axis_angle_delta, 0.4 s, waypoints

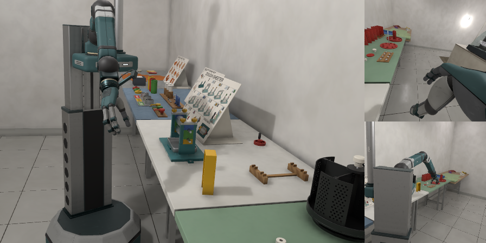R 796 -255 1064, 37 28 -89, 60 -80 0, 70, tips 15 4 124, 21 89 125, 4 89 125. Base. Camera 1768 -779 1389, -75 60 -26, 61 79 6

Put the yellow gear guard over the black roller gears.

position: 0.0 0.0 0.1; rotation: -0.74 -0.06 -0.67 0.3; gripper: 7.0; index: 0.0 0.0 0.0; middle: 0.0 0.0 0.0
base: 10.0 0.9 10.8
